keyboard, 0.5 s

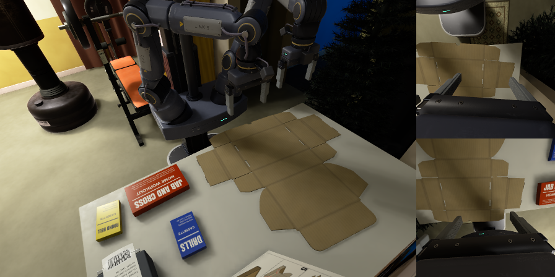R 88 397 555, 0 100 0, -90 0 -44, 110. L 273 406 696, 0 100 0, 94 1 34, 110. Base. Camera 611, -6 69 72, 100 9 0

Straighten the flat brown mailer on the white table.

R> a19 f44 s5 e1 x40 L> d14 f42 s12 x40
